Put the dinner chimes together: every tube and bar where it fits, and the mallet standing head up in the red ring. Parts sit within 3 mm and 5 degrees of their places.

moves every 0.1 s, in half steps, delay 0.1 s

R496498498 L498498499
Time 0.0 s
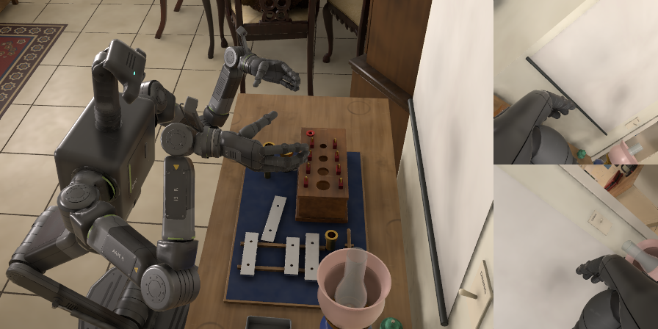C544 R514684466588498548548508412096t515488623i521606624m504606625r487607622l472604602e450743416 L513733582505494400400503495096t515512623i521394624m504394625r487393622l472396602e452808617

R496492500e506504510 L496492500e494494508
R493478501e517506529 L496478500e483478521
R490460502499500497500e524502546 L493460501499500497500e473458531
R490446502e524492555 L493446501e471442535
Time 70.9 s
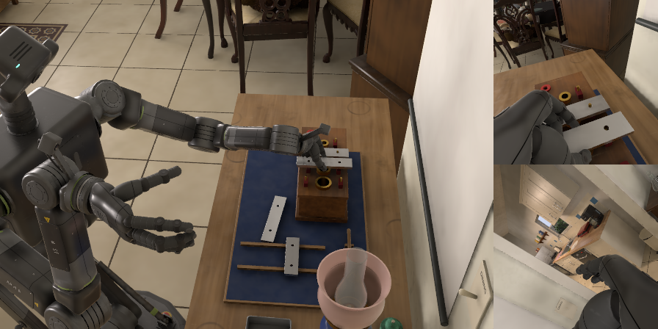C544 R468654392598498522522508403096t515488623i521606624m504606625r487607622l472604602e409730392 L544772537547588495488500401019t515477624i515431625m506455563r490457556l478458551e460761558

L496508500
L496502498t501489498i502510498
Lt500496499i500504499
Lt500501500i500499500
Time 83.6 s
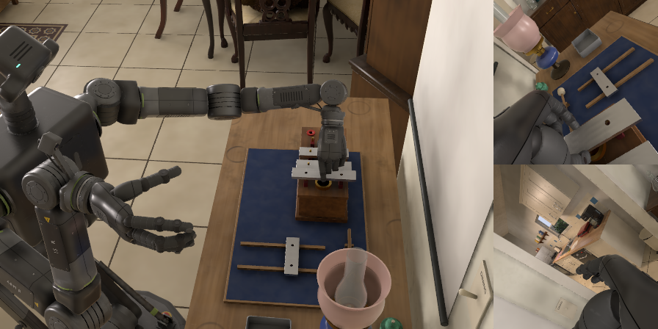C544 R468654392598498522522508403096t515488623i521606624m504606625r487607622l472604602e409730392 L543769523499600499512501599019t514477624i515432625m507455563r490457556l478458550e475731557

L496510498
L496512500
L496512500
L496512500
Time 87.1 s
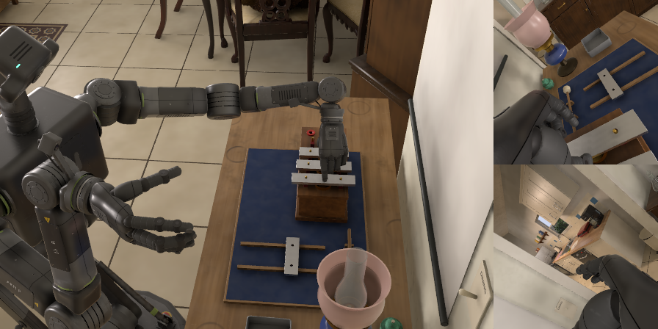C544 R468654392598498522522508403096t515488623i521606624m504606625r487607622l472604602e409730392 L543766523496600497500503600027t515482624i515424626m506457574r490459566l479461560e474732559

L492486489492460512500
L488494483490460511500
L482502473491460509500
L478510469490458511500
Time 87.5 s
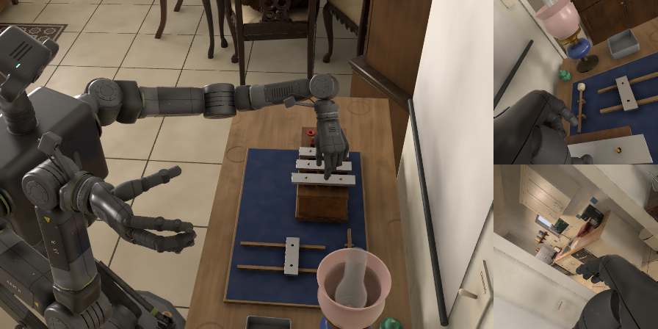C544 R468654392598498522522508403096t515488623i521606624m504606625r487607622l472604602e409730392 L541764520490599489474508596028t515483624i515423626m506457574r490459566l479461560e471736565

L475516461492458512500e468532538
L471526454492458512500
L467534445492460512500
L462540441490460511500
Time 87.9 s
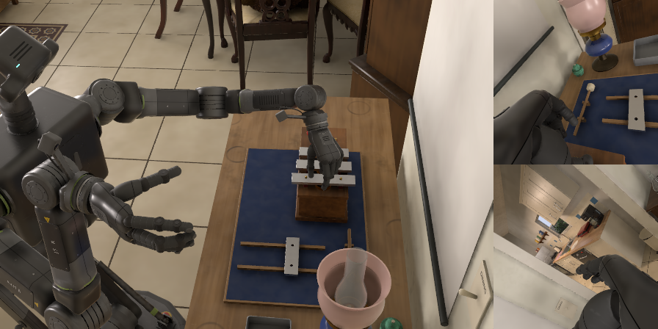C544 R468654392598498522522508403096t515488623i521606624m504606625r487607622l472604602e409731392 L537768512487597481449510585028t515483624i515423626m506457574r490459566l479461560e465742572

L462540441490460511500
L463540444491462509500
L468538448490462511500
L471536452490460511500
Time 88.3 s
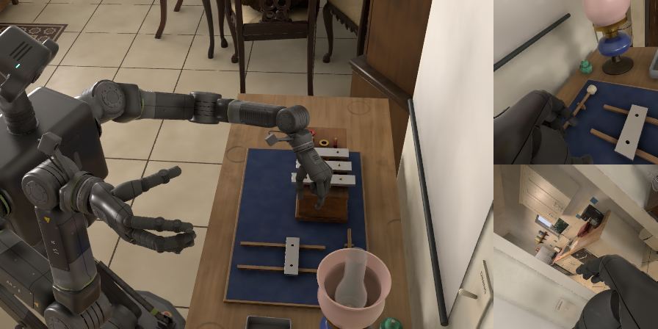C544 R468654392598498522522508403096t515488623i521606624m504606625r487607622l472604602e409730392 L530776501487595472428510569028t515483624i515423626m506457574r490459566l479461560e459749575

L471534454492458512500
L469534451492458512500
L464540446492460512500
L462544441491462509500
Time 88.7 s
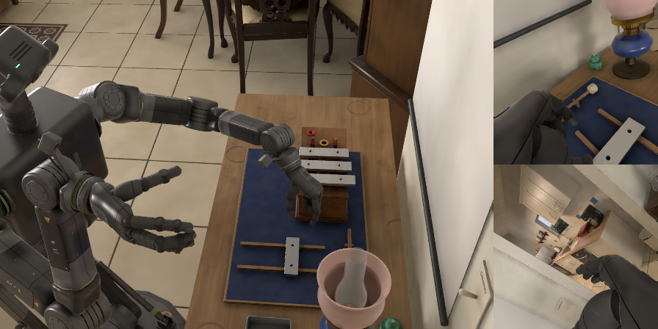C544 R468654392598498522522508403096t515488623i521606624m504606625r487607622l472604602e409730392 L525783492488592464412507547028t515483624i515423626m506457574r490459566l479461560e455755575

L463544444491462509500
L469540451493462510500
L477534466493462510500
L486528479494468508500
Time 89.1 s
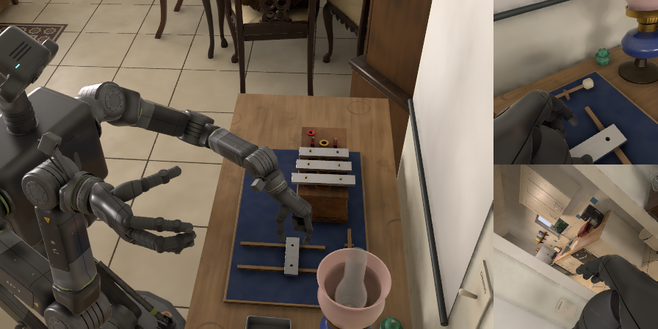C544 R468654392598498522522508403096t515488623i521606624m504606625r487607622l472604602e410730392 L519792482492590457403503523028t515483624i515423626m506457574r490459566l479461560e451764570

L491528491495478506500
L496526496
L498518499
hold
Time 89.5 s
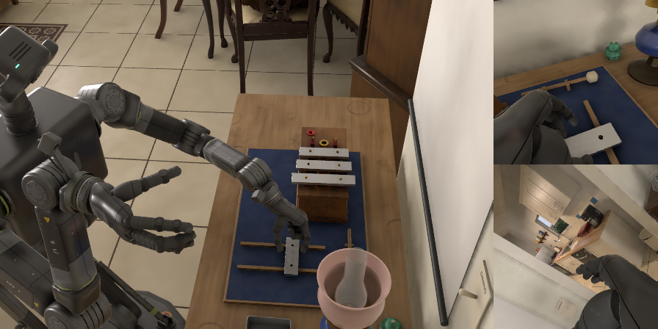C544 R468654392598498522522508403096t515488623i521606624m504606625r487607622l472604602e410730393 L518797480495588453401500511028t515483624i515423626m506457574r490459566l479461560e447769566

L498498499
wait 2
L497508501
L497518501
L497528501
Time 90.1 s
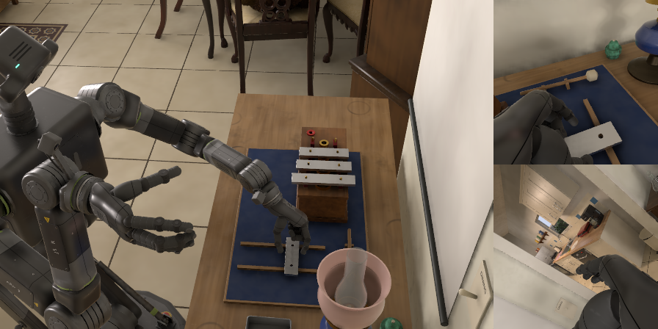C544 R468654392598498522522508403096t515488623i521606624m504606625r487607622l472604602e410730393 L518799480495588453401500511028t515483624i515423626m506457574r490459566l479461560e447770566

L497526501501500498500
L497516501
hold
hold
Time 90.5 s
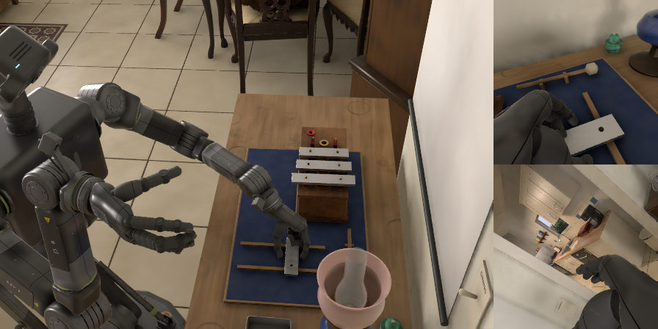C544 R468654392598498522522508403096t515488623i521606624m504606625r487607622l472604602e410730393 L518803480495588454401500511028t515483624i515423626m506457574r490459566l479461560e445771565

Lt500497500i500503500
Lt500494500i500505500
Li500506500
Lt500496500i500506500
Lt500496500i500506500
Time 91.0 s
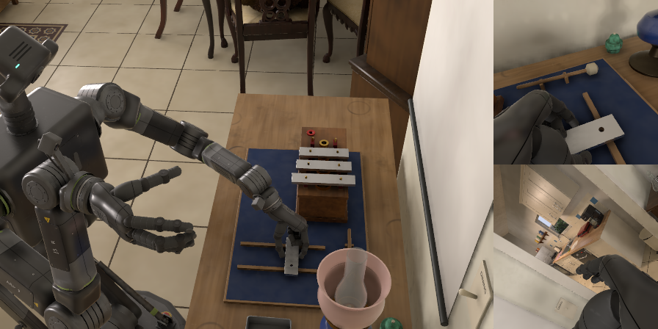C544 R468654392598498522522508403096t515488623i521606624m504606625r487607622l472604602e410730393 L518803480495588453401500511021t515478624i515428626m506457574r490459566l479461560e445771565

Lt500496500i500501500
Li501506499m500500499r500500499l500500499
L498498499t501491498i502511497m500500497r500500497l500500498
L498496499t501487497i502516496l501500497
L498488499t501486496m500500497r500500497
L498476499t501485496m500500497r499500497l501499497
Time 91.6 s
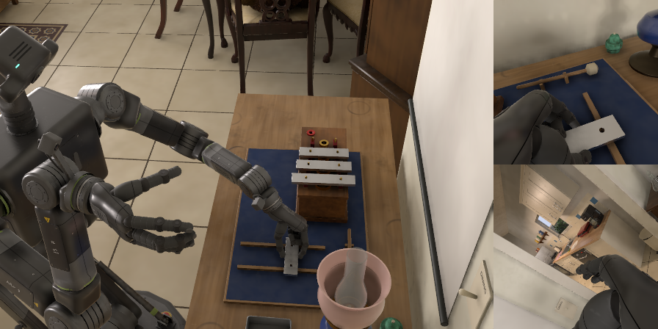C544 R468654392598498522522508403096t515488623i521606624m504606625r487607622l472604602e410730393 L518803480495588454401500511018t515477624i515431625m507457572r491459564l479461557e445771565

L498456499i502515496m500500497
L498442499m500500497r500500497l500500498
L497444501m500500497l500500498
L497460501m500500497r500499497l500500498
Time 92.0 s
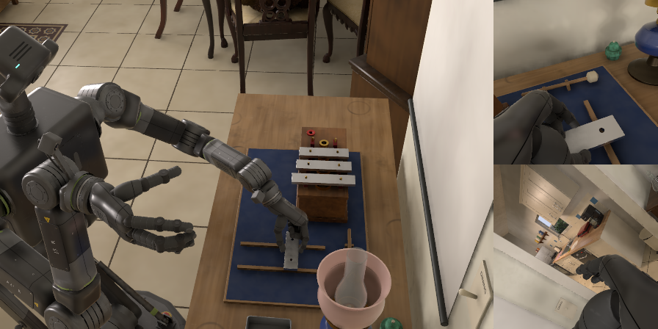C544 R468654392598498522522508403096t515488623i521606624m504606625r487607622l472604602e410730392 L518795480495588453401501511018t515477624i515431625m507456568r490460560l479461555e447770566

L496478498
Lm500500497r500499498l500499498
hold
Lm500499498r500499498
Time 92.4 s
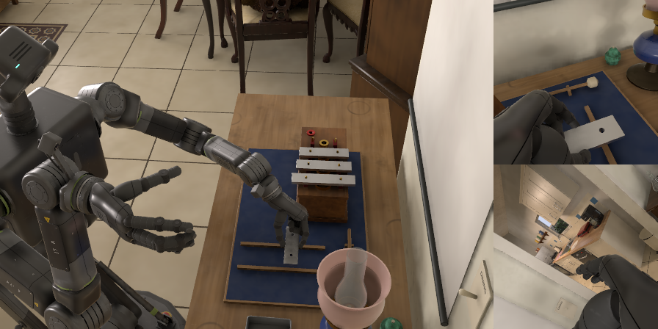C544 R468654392598498522522508403096t515488623i521606624m504606625r487607622l472604602e410730393 L518792480495588453401500511018t515477624i515431625m507456564r490459558l479460552e448768566

hold
L497492501500498500500m500499499r499499499l500499499
L497482501500494500500
L498462504500486500500
L499440506500474500500
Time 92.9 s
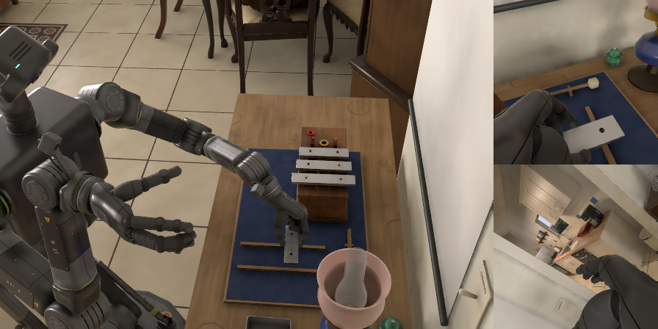C544 R468654392598498522522508403096t515488623i521606624m504606625r487607622l472604602e410730393 L518790480496588453400500509018t515477624i515431625m507455562r490457556l478458551e448768566

L501424516500464500500
L503420526500458500500
L508428538500458500500
L512436548500456500500e517486493
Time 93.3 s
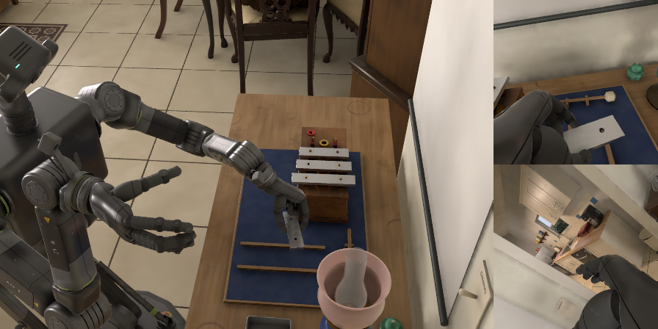C544 R468654392598498522522508403096t515488623i521606624m504606625r487607622l472604602e410730393 L519777484507588453401500485018t515477624i515431625m507455562r490457556l478458551e450768563

L515450559500456500500e514486503
L519458570501456498500
L522470581500456500500
L526478591500456500500
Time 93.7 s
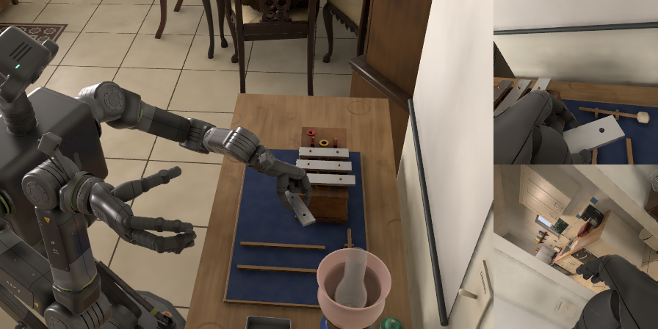C544 R468654392598498522522508403096t515488623i521606624m504606625r487607622l472604602e410731392 L523768496520588457409501458018t515477624i515431625m507455562r490457556l478458551e453766563

L529488598500456500500
L531494603502456501500
L533496604500456500500e496488527
L531494603500456500500e496486525
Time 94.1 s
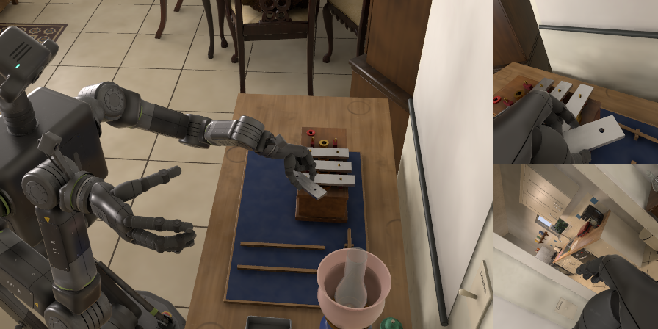C544 R468654392598498522522508403096t515488623i521606624m504606625r487607622l472604602e410730392 L530766515531588465425500434018t515477624i515431625m507455562r490457556l478458551e452764567

L531496603501456498500e498486521
L531494603503456499500e502488514
L533496604503458499500e503486517
L537494610500462500500t503485497e503482521
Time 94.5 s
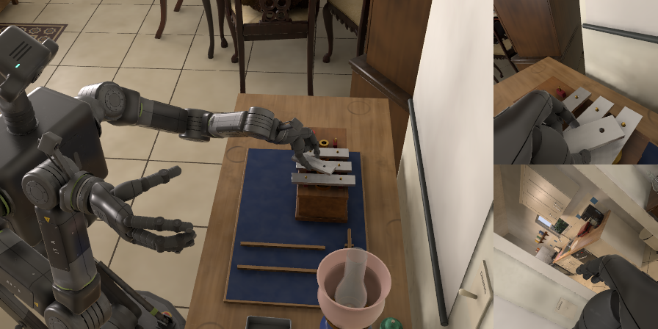C544 R468654392598498522522508403096t515488623i521606624m504606625r487607622l472604602e409731392 L537766535540588475447500415018t515477624i515431625m507455562r490457556l478458551e451762571

L538494613500464500500
L537496615500464500500
L531498598501460498500
L522500576501458498500
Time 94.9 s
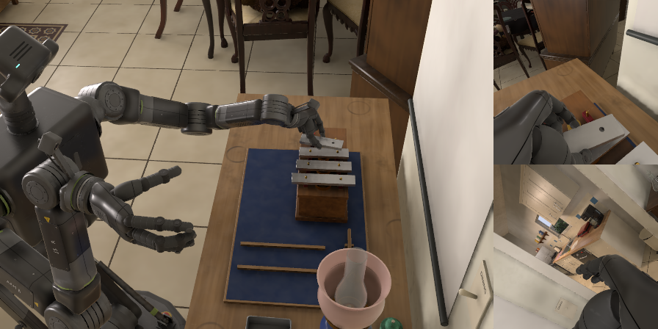C544 R468654393598498522522508403096t515488623i521606624m504606625r487607622l472604602e410731392 L544766556545588485469500405018t516477624i515431625m507455562r490457556l478458551e452759574

L513506545501464498500
L505514521500478500500
L500516504t500485497
hold
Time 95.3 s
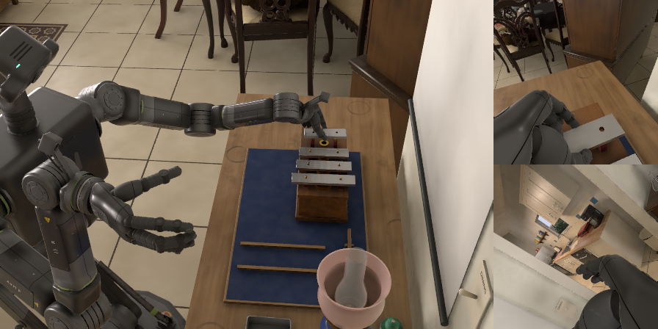C544 R468654392598498522522508403096t515488623i521606624m504606625r487607622l472604602e409731392 L547768565547588494488500401018t516477624i515431625m507455562r490457556l478458551e455758572

L496500500501498498500
hold
hold
L496502498500502500500
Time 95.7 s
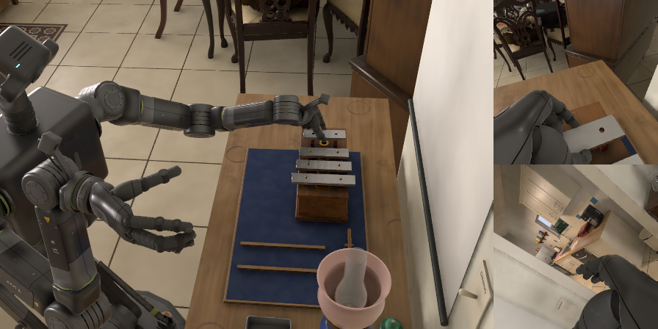C544 R468654392598498522522508403096t515488623i521606624m504606625r487607622l472604602e409731392 L547770565548588495489500401018t515477624i515431625m507455562r490457556l478458551e455758572

L496508498
L496514500500502500500
L496516500
L496518500e495502506
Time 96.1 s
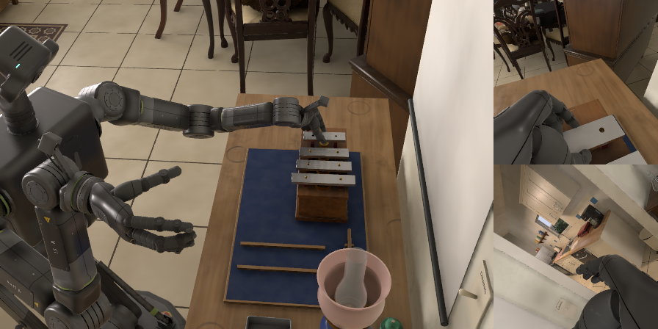C544 R468654392598498522522508403096t515488623i521606624m504606625r487607622l472604602e409731392 L547772565547588494488500401018t515477624i515431625m507455562r490457556l478458551e454759572

L496516498
L498508499
Lt501489498i501511498
Lt500496499i500504499
